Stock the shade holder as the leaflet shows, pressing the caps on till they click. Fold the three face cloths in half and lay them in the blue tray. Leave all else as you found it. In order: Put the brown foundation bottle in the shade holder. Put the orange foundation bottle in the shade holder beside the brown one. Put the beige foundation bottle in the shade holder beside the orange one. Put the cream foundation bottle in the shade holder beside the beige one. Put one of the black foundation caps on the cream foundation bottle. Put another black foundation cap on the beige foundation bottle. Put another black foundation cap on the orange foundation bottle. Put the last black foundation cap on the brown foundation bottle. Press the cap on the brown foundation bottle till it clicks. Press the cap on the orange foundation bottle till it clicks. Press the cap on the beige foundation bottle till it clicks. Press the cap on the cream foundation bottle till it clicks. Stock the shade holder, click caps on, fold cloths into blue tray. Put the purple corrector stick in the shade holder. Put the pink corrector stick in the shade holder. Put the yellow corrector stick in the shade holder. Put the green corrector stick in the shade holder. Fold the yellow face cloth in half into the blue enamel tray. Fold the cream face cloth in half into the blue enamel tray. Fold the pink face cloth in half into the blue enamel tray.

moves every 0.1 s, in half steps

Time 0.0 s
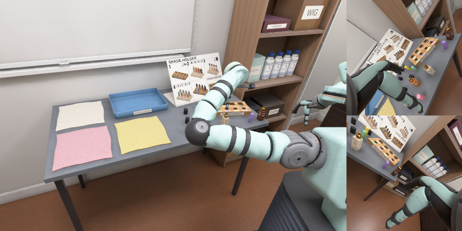C535 R658632445500600500495500600080t513490603i518589604m503590605e728575447 L566617452500600500505500400081t513510603i518411604m503411605e526601373

R501498498 L503496497
R503498497
R502500494496502502500
R502502491489504507500e513508500
R502506486483506511500e517508501
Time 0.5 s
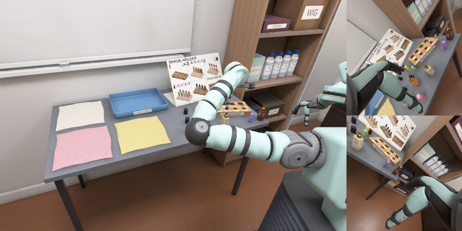C535 R658632445499600497496503600080t513490603i518589604m503590605e729576447 L566617452500600500505500400081t513510603i518411604m503411605e526601373

R501508480477510515500e521514502
R499508473470512520500e527518502
R496506468461516525500e536522501
R494504461453522528500e541526501
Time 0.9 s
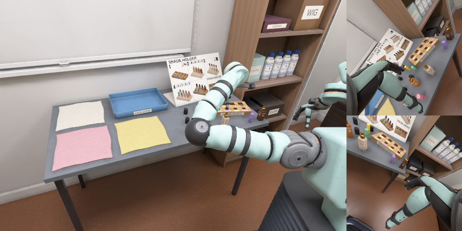C535 R657635438483595474504527596080t513490603i518589604m503590605e735579447 L566617452500600500505500400081t513510603i518411604m503411605e526601373

R491496455446528533500e544528498
R486484452438536537500e546528495
R483470452430542540500e553528490
R479454456421550544500e558534486
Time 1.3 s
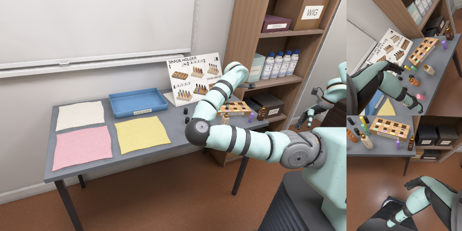C535 R652631427449566445514569571080t513490603i518589604m503590605e745584446 L566617452500600500505500400081t513510603i518411604m503411605e526601373

R477436468413558544500e560532482
R479418488405564545500e561536478
R483404511399570546500e562536473
R493394539392574545500e561534468
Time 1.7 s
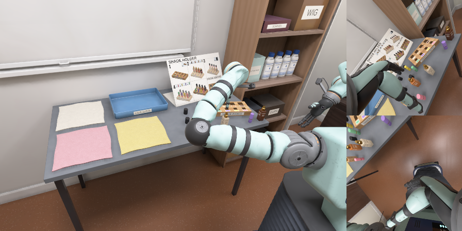C535 R646612425410504456503600502080t513490603i518589604m503590605e758590441 L566617452500600500505500400081t513510603i518411604m503411605e526601373

R509394567385576544500e562534463
R525402597379580544500e560530459
R547420621376582545500e556528455
R570442637375580546500e553526453
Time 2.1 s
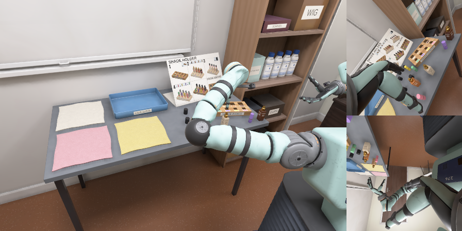C535 R650590448411467532454560435080t513490603i518589604m503590605e771595432 L566617452500600500505500400081t513510603i518411604m503411605e526601373

R593470641376580547500
R612502637376580547500
R627530623381580549500
R636550599389580548500e534506450
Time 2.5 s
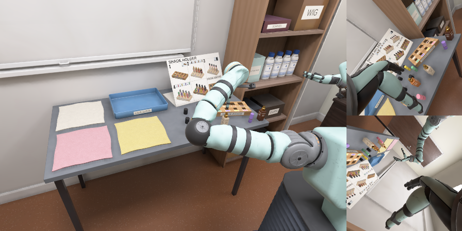C535 R671590477451499587414487452080t513490603i518589604m503590605e781597420 L566617452500600500505500400081t513510603i518411604m503411605e526601373

R638564572396578546500e530502452
R632574546402576545500e522494458
R621574518411574543500e517492462
R612572495419570537500e514492465
